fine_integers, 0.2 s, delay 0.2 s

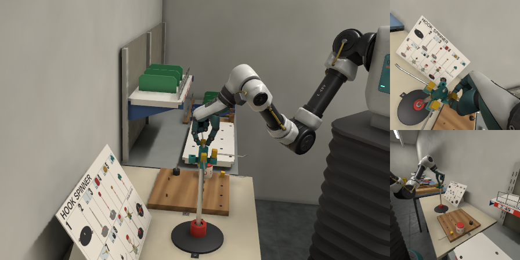R 477 -341 300, -2 -3 -100, 78 -63 1, 3, tips 15 35 124, 16 61 125, 6 45 63, -10 43 56, -22 42 51. Base. Camera 1223 509 764, -60 -72 -35, -78 62 6
47663,-34098,29982,28163,13419,-494,282,1513,3504,12389,1567,6097,12481,648,4474,6276,-1004,4310,5564,-2191,4158,5122,0,0,0

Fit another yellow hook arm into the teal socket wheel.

47671,-34067,29065,28163,13419,-499,0,1617,4701,12016,1754,4893,12079,643,4425,6300,-1035,4257,5577,-2133,4078,5146,10,3,2
